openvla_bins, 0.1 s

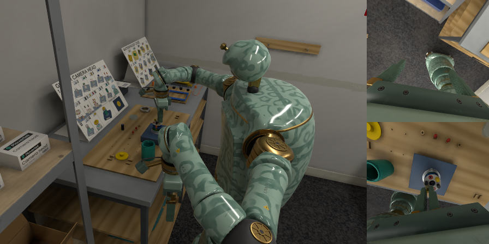R -110 -14 1227, -8 86 50, -24 -50 83, 7. L -36 224 741, -8 86 50, -1 -50 87, 110. Base. Camera 1586, 8 -86 -50

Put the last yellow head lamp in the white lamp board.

128 129 129 128 128 128 1 128 128 128 128 128 128 255 128 128 128
